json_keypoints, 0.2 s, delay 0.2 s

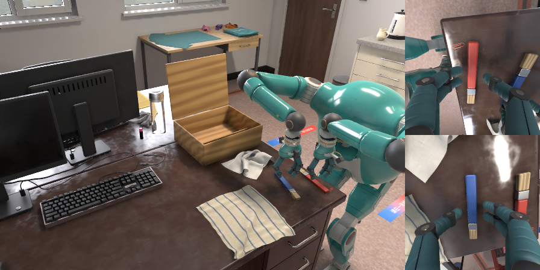R 418 -36 51, 0 -1 -100, -96 27 0, 38, tips 0 -28 146, 12 27 147, -12 27 147. L 315 42 54, 0 -1 -100, 99 -14 0, 38, tips 0 28 145, 12 -27 147, -12 -27 147. Base. Camera 1247 599 810, -48 -72 -51, -83 55 1
{"right": {"points": [417.8, -35.2, 171.0, 445.4, -43.8, 51.0, 390.0, -28.3, 50.9], "thumb": [0.0, -27.8, 145.5], "index": [11.5, 26.7, 146.9], "middle": [-11.5, 26.9, 146.7]}, "left": {"points": [315.5, 42.8, 173.5, 343.9, 37.5, 53.6, 286.9, 45.6, 53.5], "thumb": [0.0, 27.8, 145.5], "index": [11.5, -26.7, 146.7], "middle": [-11.5, -27.1, 146.6]}, "base": [0.0, 0.0, 0.000]}

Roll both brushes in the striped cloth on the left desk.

{"right": {"points": [417.5, -35.7, 147.5, 444.9, -43.6, 27.7, 391.2, -28.0, 27.4], "thumb": [0.0, -26.7, 145.5], "index": [11.5, 26.4, 147.0], "middle": [-11.5, 26.1, 146.7]}, "left": {"points": [316.2, 42.5, 149.7, 343.9, 37.1, 29.8, 288.5, 45.1, 29.7], "thumb": [0.0, 26.7, 145.5], "index": [11.5, -26.4, 146.7], "middle": [-11.5, -26.8, 146.6]}}
